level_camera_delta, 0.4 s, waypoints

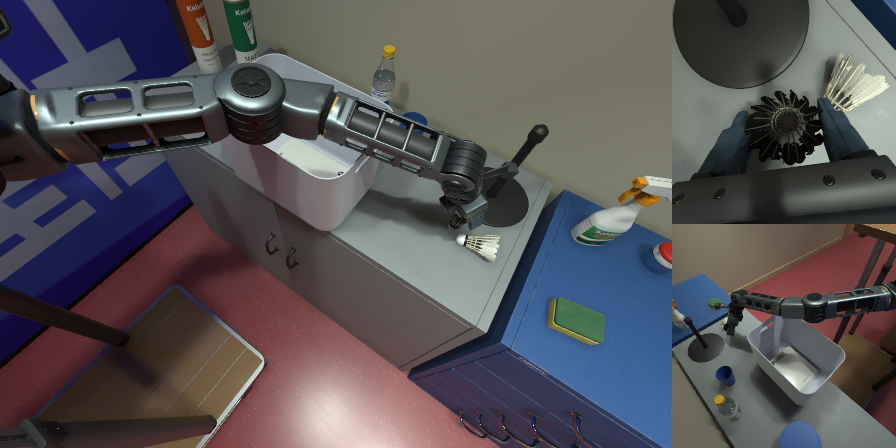R 320 601 396, 42 89 18, 39 0 -92, 66. Camera 1538, 3 86 51, 100 -3 0

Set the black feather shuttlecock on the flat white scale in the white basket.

R501492500500500500499
